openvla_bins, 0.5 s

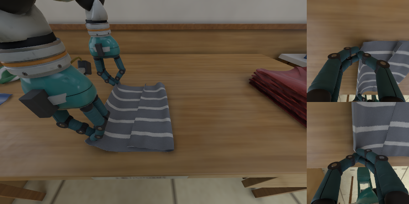R -137 65 231, 1 75 67, 100 -3 3, 0, tips 0 -4 145, 12 5 146, -12 6 146. L -150 -83 395, 1 75 66, 100 -1 -1, 0, tips 0 7 145, 12 -5 147, -12 -3 146. Base. Head 0 42. Camera 1050, 0 -74 -67

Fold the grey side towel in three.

130 124 125 128 128 128 0 128 128 128 128 128 128 128 128 128 129 125 125 128 127 128 0 128 128 128 128 128 128 128 128 128 128 128 128 128 128
